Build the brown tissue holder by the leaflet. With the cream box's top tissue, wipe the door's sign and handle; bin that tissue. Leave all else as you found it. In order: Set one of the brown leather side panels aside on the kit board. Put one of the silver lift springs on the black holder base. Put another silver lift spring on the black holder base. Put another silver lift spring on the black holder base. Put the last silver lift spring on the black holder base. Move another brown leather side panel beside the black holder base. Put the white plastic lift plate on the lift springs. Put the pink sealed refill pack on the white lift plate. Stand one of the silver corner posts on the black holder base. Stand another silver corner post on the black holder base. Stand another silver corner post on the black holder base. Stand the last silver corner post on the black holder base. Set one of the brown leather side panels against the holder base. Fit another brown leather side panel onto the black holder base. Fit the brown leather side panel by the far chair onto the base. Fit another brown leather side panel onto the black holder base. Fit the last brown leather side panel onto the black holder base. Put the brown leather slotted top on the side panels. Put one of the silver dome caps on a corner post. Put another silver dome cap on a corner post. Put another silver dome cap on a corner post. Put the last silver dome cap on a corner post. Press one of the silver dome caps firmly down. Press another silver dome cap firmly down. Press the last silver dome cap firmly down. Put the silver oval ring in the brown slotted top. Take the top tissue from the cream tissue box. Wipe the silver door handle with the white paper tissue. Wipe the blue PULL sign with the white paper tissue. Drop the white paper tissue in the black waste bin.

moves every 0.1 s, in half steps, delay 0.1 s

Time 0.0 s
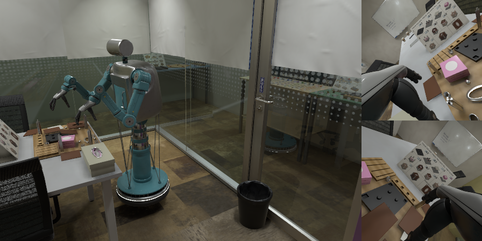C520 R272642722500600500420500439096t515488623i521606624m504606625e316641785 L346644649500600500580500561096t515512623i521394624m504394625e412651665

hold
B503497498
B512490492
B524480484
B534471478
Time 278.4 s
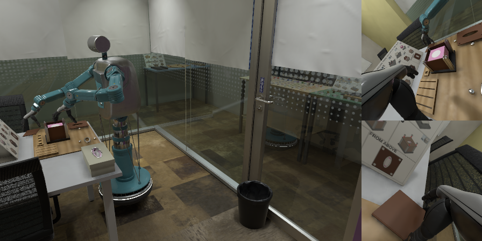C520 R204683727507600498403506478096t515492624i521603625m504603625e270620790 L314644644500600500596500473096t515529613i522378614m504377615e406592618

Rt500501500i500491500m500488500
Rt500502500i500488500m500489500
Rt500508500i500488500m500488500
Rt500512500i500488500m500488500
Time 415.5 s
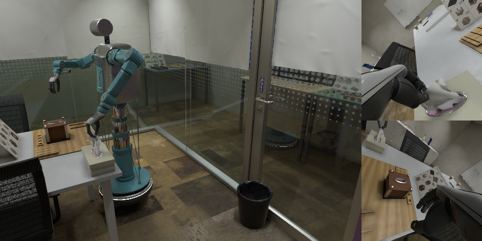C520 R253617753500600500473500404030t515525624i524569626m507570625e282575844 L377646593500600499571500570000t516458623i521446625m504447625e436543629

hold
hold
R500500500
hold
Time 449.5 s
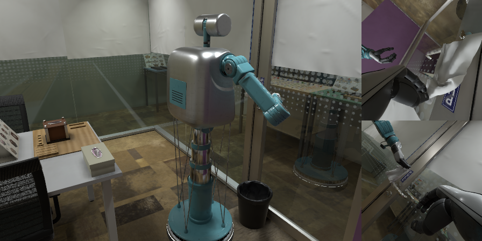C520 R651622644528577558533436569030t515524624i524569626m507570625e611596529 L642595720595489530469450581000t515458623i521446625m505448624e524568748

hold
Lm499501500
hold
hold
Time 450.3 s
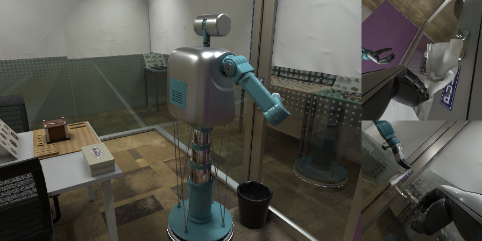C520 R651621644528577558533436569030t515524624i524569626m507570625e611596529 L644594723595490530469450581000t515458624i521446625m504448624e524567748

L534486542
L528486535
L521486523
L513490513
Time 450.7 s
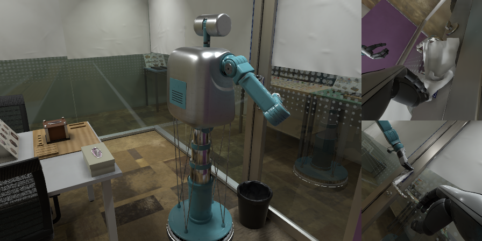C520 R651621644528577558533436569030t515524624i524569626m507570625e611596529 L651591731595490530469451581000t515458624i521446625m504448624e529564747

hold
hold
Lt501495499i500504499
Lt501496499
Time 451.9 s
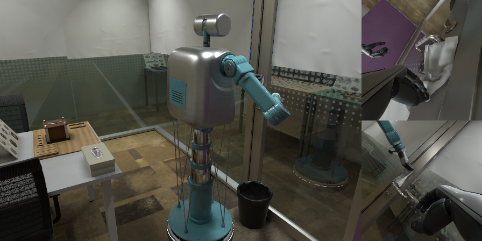C520 R651621644528577558533436569030t515524624i524569626m507570625e611596529 L652590732595490530469451581000t515457624i522446625m505449625e531563747

L504530504
L504554504
L504568504
L504568504
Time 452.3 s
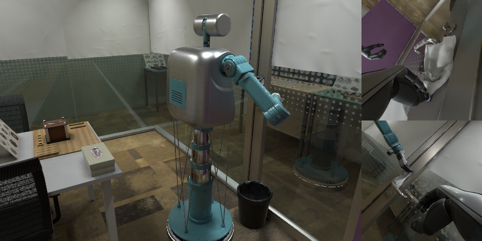C520 R651621644528577558533436569030t515524624i524569626m507570625e611596529 L652596732595490530469451581000t515458624i521446625m504449624e531568746

L504568504
L504568504
L504568504
L504556504
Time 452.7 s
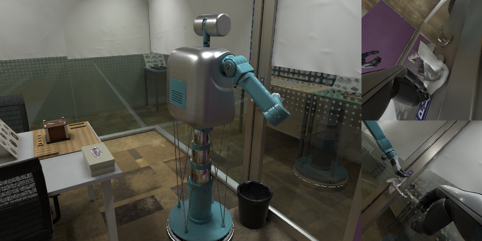C520 R651621644528577558533436569030t515524624i524569626m507570625e611596529 L652611732595490530469451581000t515458624i521446625m504449624e531582740

L504510504
L504462504
L504436504
L504432506
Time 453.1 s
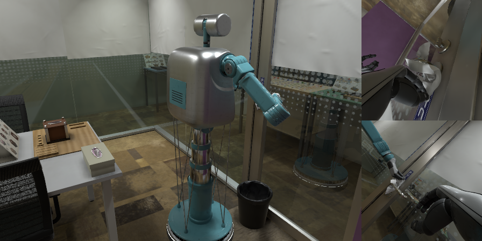C520 R651621644528577558533436569030t515524624i524569626m507570625e611596529 L652611732595490530469451581000t515457624i521446625m504449624e531579742

L504432504
L504432504
L504434504
L504446504
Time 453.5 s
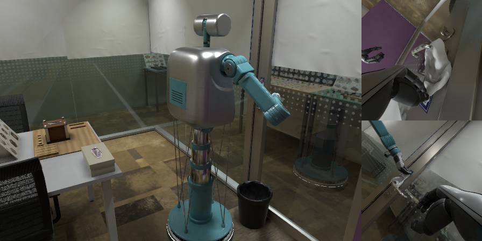C520 R651621644528577558533436569030t515524624i524569626m507570625e611596529 L652599732595490530469450581000t515457624i521446625m504449624e531570745

L504492504
L504536504
L504562504
L504568504
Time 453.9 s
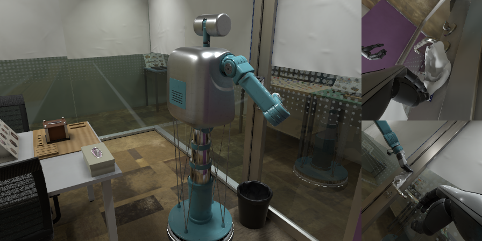C520 R651621644528577558533436569030t515524624i524569626m507570625e611596529 L652597732595490530469451581000t514457624i521446625m504449624e531571745

L504570504
L504568504
L504566504
L502554506
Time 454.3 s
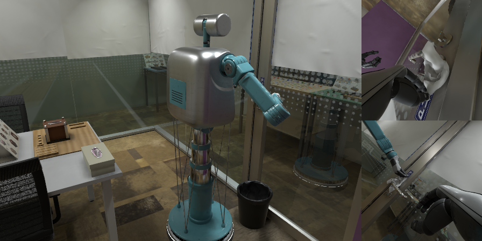C520 R651621644528577558533436569030t515524624i524569626m507570625e611596529 L652611732595490530469451581000t514457624i521446625m504449624e531582740

L504510506
L504464504
L504436504
L504432504
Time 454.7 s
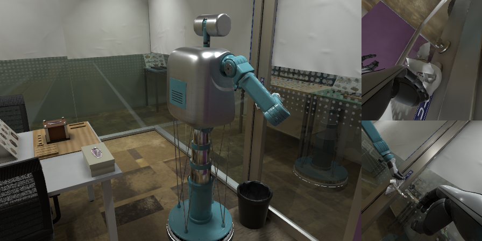C520 R651621644528577558533436569030t515524624i524569626m507570625e611596529 L652612732595490530469451581000t515457624i521446625m504449624e531582740

L504432504
L504432504
L504434504
L504446504
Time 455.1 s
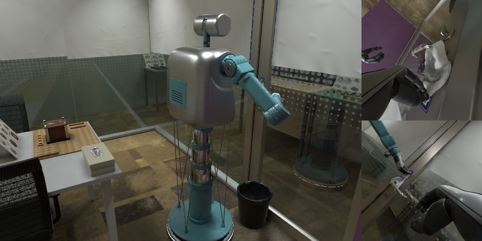C520 R651621644528577558533436569030t515524624i524569626m507570625e611596529 L652597732595490530469450581000t515457624i521446625m504449624e531567746

L504492504
L504536504
L504562504
L504568504
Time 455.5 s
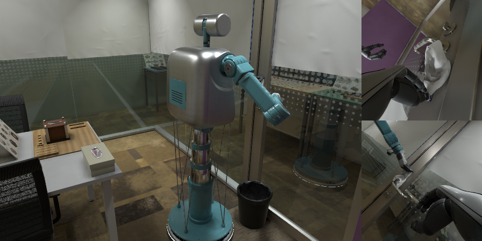C520 R651621644528577558533436569030t515524624i524569626m507570625e611596529 L652596732595490530469451581000t514457624i521446625m504449624e531568746

L504570504
L504568504
L504566504
L504554504
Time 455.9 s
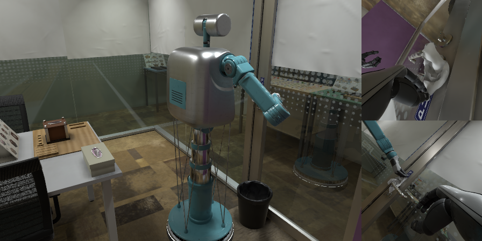C520 R651621644528577558533436569030t515524624i524569626m507570625e611596529 L652609732595490530469451581000t514457624i521446625m504449624e531580741

L504510504
L504464504
L504438504
L504432506
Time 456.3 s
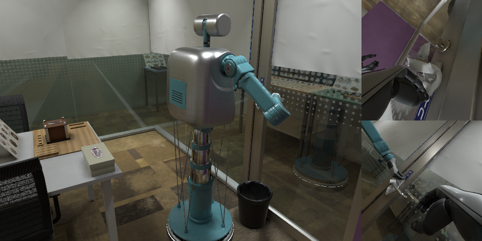C520 R651621644528577558533436569030t515524624i524569626m507570625e611596529 L652611732595490530469451581000t515457624i521446625m504449624e531579742

L504430504
L504430504
L504434504
L504440504
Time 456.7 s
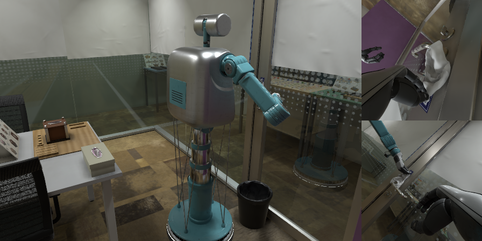C520 R651621644528577558533436569030t515524624i524569626m507570625e611596529 L652597732595490530469451581000t515457624i521446625m504449624e531567746

L504464504
L504486504
hold
hold
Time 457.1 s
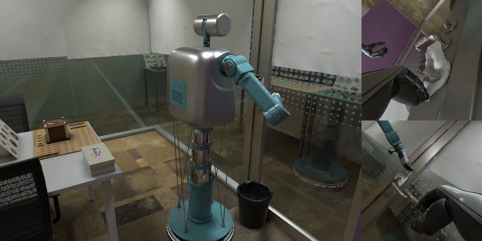C520 R651621644528577558533436569030t515524624i524569626m507570625e611596529 L652591732595490530469451581000t515457624i521446625m504449624e531563747

hold
hold
hold
L481502485
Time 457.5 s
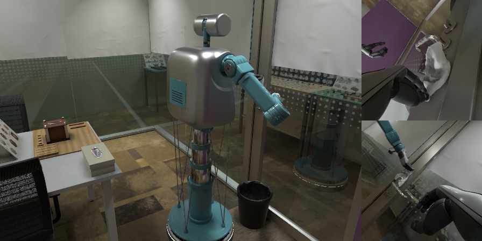C520 R651621644528577558533436569030t515524624i524569626m507570625e611596529 L652591732595490530469451581000t515457624i521446625m504449624e531563747

L458508464
L455530438t502491497i500507497m500502499
L464550420t501495499i500505499m500501500
L473562409t501496499i500504499
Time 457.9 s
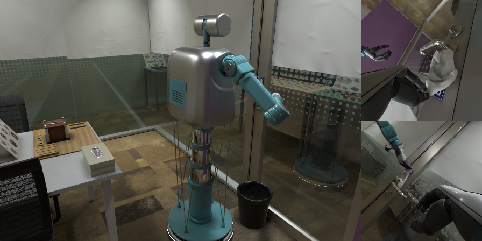C520 R651621644528577558533436569030t515524624i524569626m507570625e611596529 L644595723595490531469450581000t515457624i521446625m504449624e526568747

L477566409
L481570413t501495498
L488576421
L503588438
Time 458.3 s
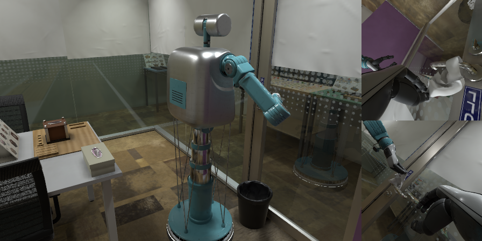C520 R651622644528577558533436569030t515524624i524569626m507570625e611596529 L640607707595490531469450581000t515458624i522447626m504449625e526579743

L520596459
L533586480t501494498i499505498
L540564498t501493498m500502499
L539534510t501491497i499506498
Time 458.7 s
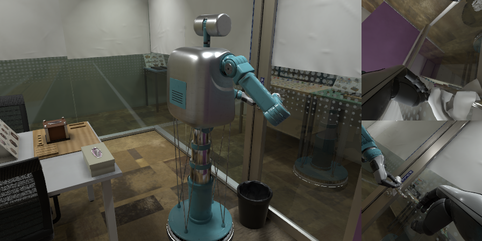C520 R651622644528577558533436569030t515524624i524569626m507570625e611596529 L645627697595489530468451581000t515458624i521447625m504449625e530599729

L533510514t501490497i499507497m500503499
L521498511t501492497m500502499
Lt501495499i500504499m500501500
hold
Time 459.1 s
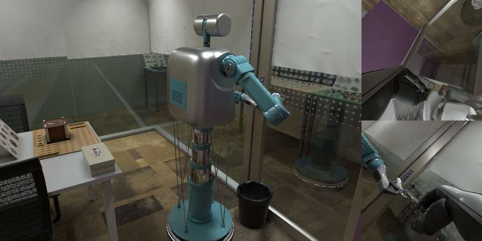C520 R651621644528577558533436569030t515524624i524569626m507570625e611596529 L651630699595489530468451581000t515458624i521447625m504449625e533599727

hold
Lt501494498i499505498
Lm500502499
hold
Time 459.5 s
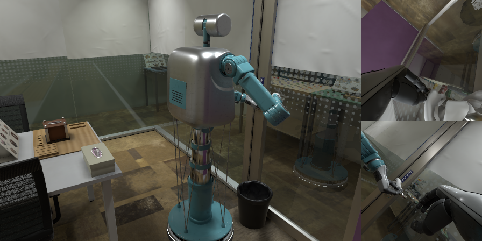C520 R651622644528577558533436569030t515524624i524569626m507570625e611596529 L651630699595490530469450581000t515458624i521447626m504449625e534599727

hold
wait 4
L504504498
L508508494
L510510491
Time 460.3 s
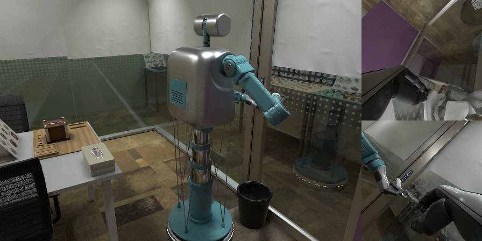C520 R651621644528577558533436569030t515524624i524569626m507570625e611596529 L651631699595490530469451581000t515458624i521446626m504449625e534600726

L508508494
L506504498
Lt501493498i500506498
L502502500t501492498m501502499
Lt502491497i500507498m501503499
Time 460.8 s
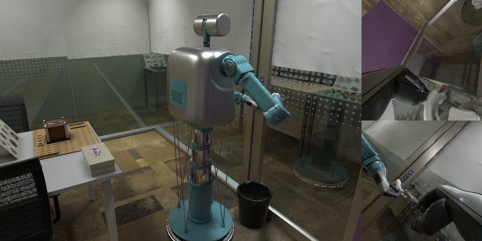C520 R651621644528577558533436569030t515524624i524569626m507570625e611596529 L652631698595489530468450581000t514458624i521447626m504449625e535601725

Lt502489496i499508497
Lt502487495i499509496m500504498
L504502502t502486495i499510496m500504498
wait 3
L491502523
L480502545
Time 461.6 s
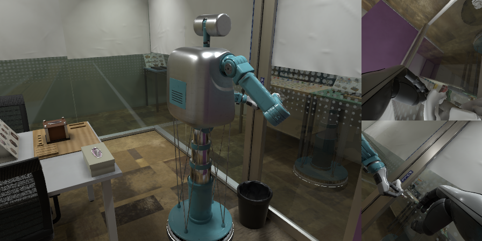C520 R651621644528577558533436569030t515524624i524569626m507570625e611596529 L652632699595489530469450581000t514458624i521448626m504450625e534601725

L473502558
L471502560
L471500558
L471502558
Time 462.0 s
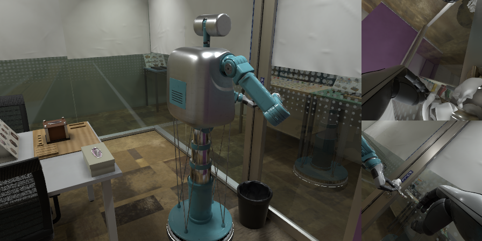C520 R651621644528577558533436569030t515524624i524569626m507570625e611596529 L646632708595490530469450581000t514458624i521448626m504450625e528601728

L473502556
L477502547
L497500512
L517500475
